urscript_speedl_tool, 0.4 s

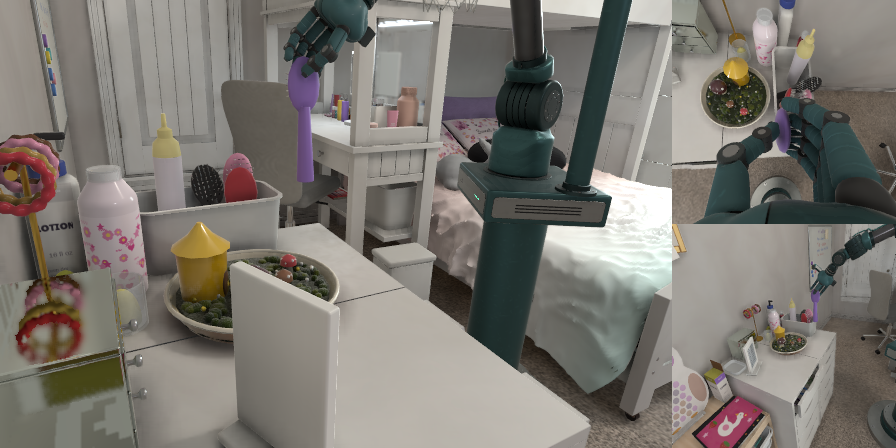R -53 18 862, -60 78 -18, -45 -14 88, 6, tips 0 -13 143, 35 5 145, 12 11 147, -12 11 147, -35 7 145. Camera 384, 1 35 94, 100 -3 0

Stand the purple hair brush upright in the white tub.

speedl(in_tool([0.104, 0.113, 0.085, -0.03, 0.01, -0.06]), a=5)
rq_move(255)
set_thumb([0.000, 0.000, 0.000])
set_index([0.000, 0.000, 0.000])
set_middle([0.000, -0.002, -0.002])
set_ring([0.000, 0.000, 0.000])
set_little([0.000, 0.000, 0.000])
